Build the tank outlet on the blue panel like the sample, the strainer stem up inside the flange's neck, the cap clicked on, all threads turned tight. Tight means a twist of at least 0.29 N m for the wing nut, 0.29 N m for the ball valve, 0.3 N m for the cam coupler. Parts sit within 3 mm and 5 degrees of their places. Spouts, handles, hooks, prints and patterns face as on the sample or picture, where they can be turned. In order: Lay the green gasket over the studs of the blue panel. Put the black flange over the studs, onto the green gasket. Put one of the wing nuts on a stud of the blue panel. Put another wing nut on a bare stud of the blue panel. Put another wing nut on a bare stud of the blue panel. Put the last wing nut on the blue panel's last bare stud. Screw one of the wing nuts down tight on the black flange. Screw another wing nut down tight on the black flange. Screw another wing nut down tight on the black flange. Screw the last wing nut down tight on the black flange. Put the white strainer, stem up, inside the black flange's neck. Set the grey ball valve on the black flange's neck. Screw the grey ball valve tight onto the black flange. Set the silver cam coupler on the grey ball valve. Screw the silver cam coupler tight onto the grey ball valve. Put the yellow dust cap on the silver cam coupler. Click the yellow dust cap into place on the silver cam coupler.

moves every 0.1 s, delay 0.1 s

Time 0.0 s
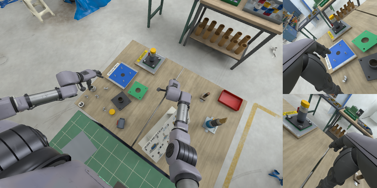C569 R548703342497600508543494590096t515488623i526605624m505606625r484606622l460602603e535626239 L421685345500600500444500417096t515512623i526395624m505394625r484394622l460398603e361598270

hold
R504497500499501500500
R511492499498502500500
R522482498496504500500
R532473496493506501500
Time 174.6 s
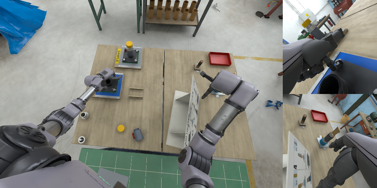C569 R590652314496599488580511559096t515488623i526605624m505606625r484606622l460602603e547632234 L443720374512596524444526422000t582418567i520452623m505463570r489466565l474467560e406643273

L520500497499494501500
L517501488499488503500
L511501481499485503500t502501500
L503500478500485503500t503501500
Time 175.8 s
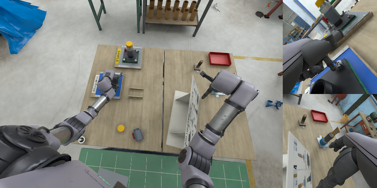C569 R590652314496599488580511559096t515488623i526605624m505606625r484606622l460602603e547632234 L442720372490597521490520402000t583418568i521452623m505463570r489466565l474467560e419649266

L523500503499484503500
L522500493499485503500
L516499485500485503500
L508499480500485503500
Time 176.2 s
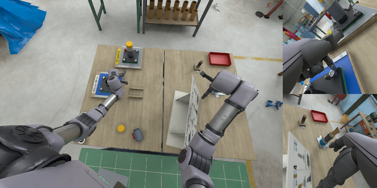C569 R590652314496599488580511559096t515488623i526605624m505606625r484606622l460602603e547632234 L450719373482597516512519402000t583418568i521448625m505463570r489466565l474467560e431649270

L497501480499485503500
L488502484498485503500
L480502493498484503500i500506498
L478501503498484503500
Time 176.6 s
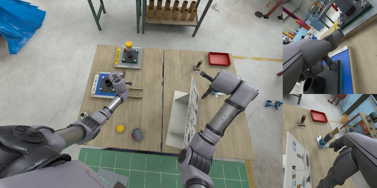C569 R590652314496599488580511559096t515488623i526605624m505606625r484606622l460602603e546632234 L448719366475596511531519407000t583418568i521450624m505463570r489466565l474467560e436650267

L487500512499484503500
L493501515499485503500
L499501514499491502500
L503500512
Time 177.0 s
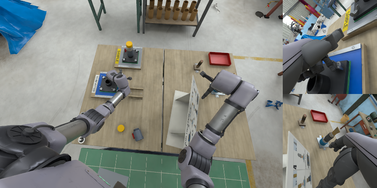C569 R590652314496599488580511559096t515488623i526605624m505606625r484606622l460602603e547632234 L443720370470595504550519415000t583418568i520455622m505463570r489466565l474467560e441647275

L506499510
L508499510
hold
Lt499500500
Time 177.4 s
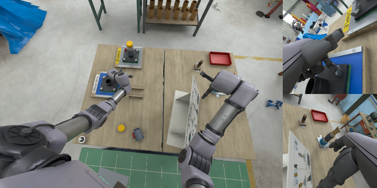C569 R590652314496599487580511559096t515488623i526605624m505606625r484606622l460602603e547632234 L443720372469595503551519416000t583418568i520458621m505463570r489466565l474467560e444645280

hold
Lt499500500
L508498507500500499500t498499500
hold
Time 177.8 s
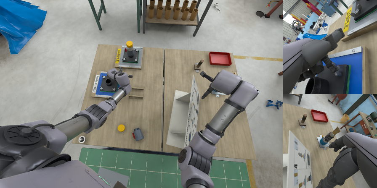C569 R590652314496599487580511559096t515488623i526605624m505606625r484606622l460602603e547632234 L443720372469595503551519416000t582418567i520458621m505463570r489466565l474467560e444645280

L507498506t499500500
L504498501t499500500
L500498497500502499500t502501500
L497494493501506497500
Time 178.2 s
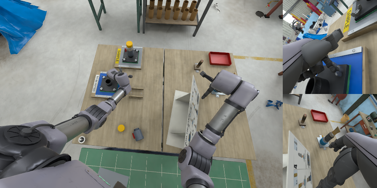C569 R590652314496599488580511559096t515488623i526605624m505606625r484606622l460602603e547632234 L443719371469595503551519416000t580418567i520455622m505463570r489466565l474467560e444645280

L495489491501512496500
L495485491501515495500
L498484495501516494500
L499489499502516494500
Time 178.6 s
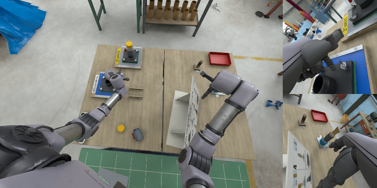C569 R590652314496599487580511559096t515488623i526605624m505606625r484606622l460602603e547632234 L442715368476597509538518409000t582418568i521451624m505463570r489466565l474467560e434649270

L499496500502515494500
L498500502502515495500
L498502506502515494500
L498508506502515494500
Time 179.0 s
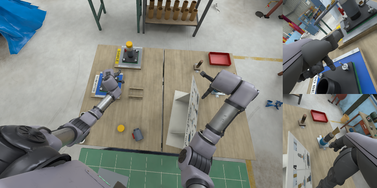C569 R590652314496599488580511559096t515488623i526605624m505606625r484606622l460602603e547632234 L442713369486598516518518403000t582418568i521451624m505463570r489466565l474467560e424650265

L498513503502515494500
L500516502502515494500
L501514504502514495500
L502508506501509497500
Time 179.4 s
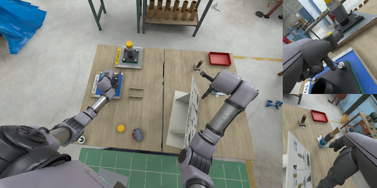C569 R590652314496599488580511559096t515488623i526605624m505606625r484606622l460602603e547632234 L442718371498598520499520402000t582418568i521451624m505463570r489466565l474467560e418649265

L503502507
L506500505
L509500504
L512500504500500499500
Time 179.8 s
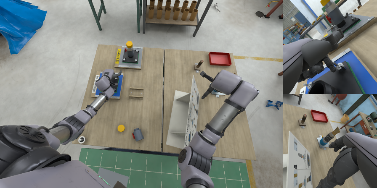C569 R590652314496599488580511559096t515488623i526605624m505606625r484606622l460602603e547632234 L442720373501598520494520402000t582418568i520456622m505463570r489466565l474467560e418648267

L515500504
L518500503
L521500502
L523501502
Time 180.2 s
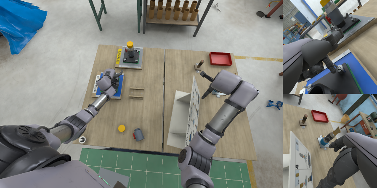C569 R589652314495599488580511559096t515488623i526605624m505606625r484606622l460602603e547632234 L444719374500598520494520402000t582418568i520459620m505463570r489466565l474467560e420649268

L525501502
L525501501
hold
hold
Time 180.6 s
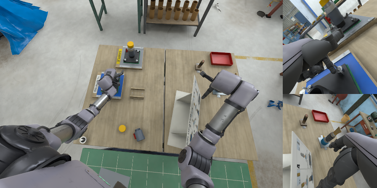C569 R587654316495599488580511559096t515488623i526605624m505606625r484606622l460602603e545633235 L442721375500598520494520402000t582418568i520460619m505463570r489466565l474467560e420650269

hold
L511500496
L498499493
L494495491500502499500t499500500
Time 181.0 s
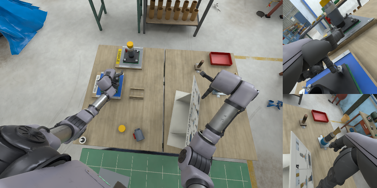C569 R587653316495599488580511559096t515488623i526605624m505606625r484606622l460602603e545633235 L441720374501598520494520402000t582418568i520457621m505463570r489466565l474467560e418650268

L494490492500505500500
L495485494500506501500t498499499
L497485497500506501500t498499500
L500490499500506500500
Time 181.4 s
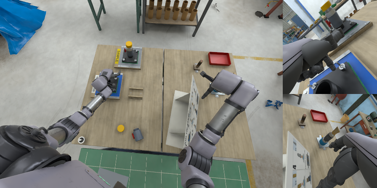C569 R590652314496599488580511559096t515488623i526605624m505606625r484606622l460602603e547632234 L441715371503598520487521403000t581418567i521451624m505463570r489466565l474467560e412648264

L500496501500506500500t502501500
L500499503500507500500
L500501505500507500500
L500507505500506500500
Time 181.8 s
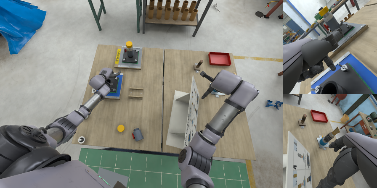C569 R590652314496599488580511559096t515488623i526605624m505606625r484606622l460602603e547632234 L441713371505598520478521405000t582418567i521451624m505463570r489466565l474467560e409647265

L500513503500506500500
L502516502500506500500
L504514503500506500500
L505508505
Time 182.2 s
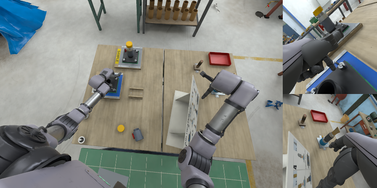C569 R590652314496599488580511559096t515488623i526605624m505606625r484606622l460602603e547632234 L442718372506598520470521407000t582418567i521451624m505463570r489466565l474467560e411647267

L505502505
L507501503
L510501502
L512501500
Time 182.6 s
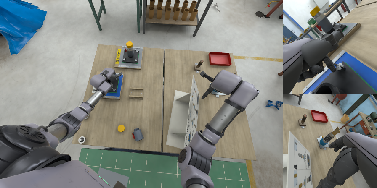C569 R590652314496599488580511559096t515488623i526605624m505606625r484606622l460602603e547632234 L443719374507598520468521408000t582418567i520456621m505463570r489466565l474467560e413647270

L515501499
L518501498
L521501498
L524501497
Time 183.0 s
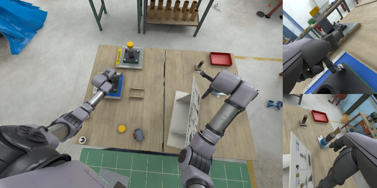C569 R587654316495599488580511559096t515488623i526605624m505606625r484606622l460602603e545634235 L442720375505598520468520407000t582418567i520459620m505463570r489466565l474467560e413648270

L525501496
L524502496
hold
hold
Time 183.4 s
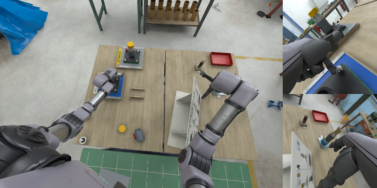C569 R587654316495599488580511559096t515488623i526605624m505606625r484606622l460602603e546633235 L443720375504598520467520408000t582418567i520463618m505463570r489466565l474467560e415649270

L507502493
L493501491
L490498489
L491493489
L495487493
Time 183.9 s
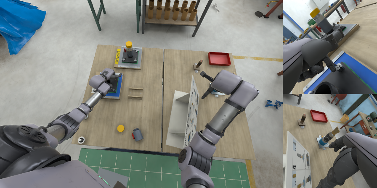C569 R590652314496599488580511558096t515488623i526605624m505606625r484606622l460602603e547632234 L443718372507598520468521408000t582418567i520453623m505463570r489466565l474467560e411647268

L498483497
L500489499
L500496500
L500500504
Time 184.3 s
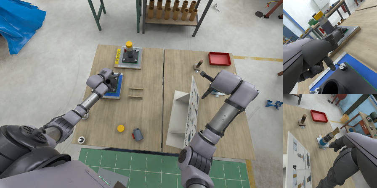C569 R590652314496599488580511559096t515488623i526605624m505606625r484606622l460602603e547632234 L441713370507598520468521408000t582418567i521451624m505463570r489466565l474467560e406646265

L501501508
L501507507t499499500
L501513503
L502516501
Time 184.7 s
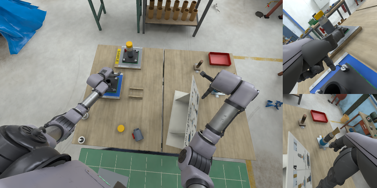C569 R590652314496599488580511559096t515488623i526605624m505606625r484606622l460602603e547632234 L441714372507598520468521408000t582418567i521451624m505463570r489466565l474467560e408646267

L504514503t499500500
L505508505t498500500
L505502505t499500500
L507501503t499500500
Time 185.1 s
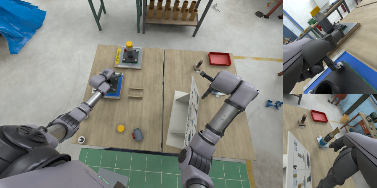C569 R590652314496599488580511559096t515488623i526605624m505606625r484606622l460602603e547632234 L443719373507598520468521408000t581418567i520453623m505463570r489466565l474467560e412647269

L510501502t502501500
L512501500
L515501499
L518501498t501500500
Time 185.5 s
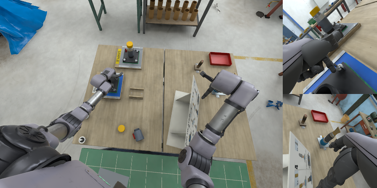C569 R589652315495599488580511559096t515488623i526605624m505606625r484606622l460602603e547632234 L444719374506598520468521408000t581418567i520458621m505463570r489466565l474467560e415647270

L521501498t501500500
L524501497
L524502497
hold
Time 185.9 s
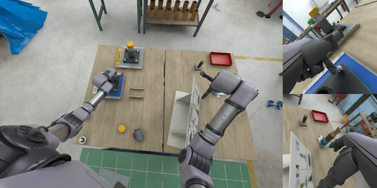C569 R587654316495599488580511559096t515488623i526605624m505606625r484606622l460602603e545634235 L443720375505598520468520407000t583418567i520463618m505463570r489466565l474467560e414648270

hold
hold
L507502493
L493501491
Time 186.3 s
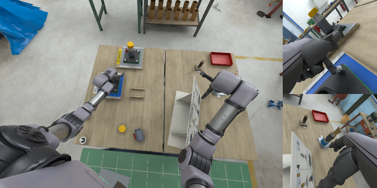C569 R587654316495599488580511559096t515488623i526605624m505606625r484606622l460602603e546633235 L443720375504598520467520408000t583418567i520463618m505463570r489466565l474467560e415649270

L490497489
L491493490
L494487493
L498484497
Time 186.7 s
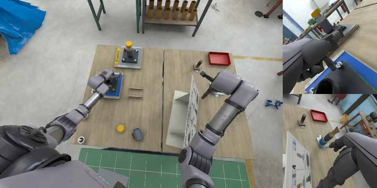C569 R590652314496599488580511559096t515488623i526605624m505606625r484606622l460602603e547632234 L441717370507598520468521408000t583418567i521452623m505463570r489466565l474467560e409646267

L500489499
L500496500
L501500504
L501501507
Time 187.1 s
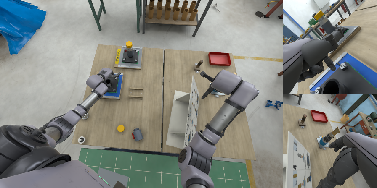C569 R590652314496599488580511559096t515488623i526605624m505606625r484606622l460602603e547632234 L441713370507598520468521408000t583418567i521451624m505463570r489466565l474467560e406646265

L501507506
L500513503
L502516502
L505514503
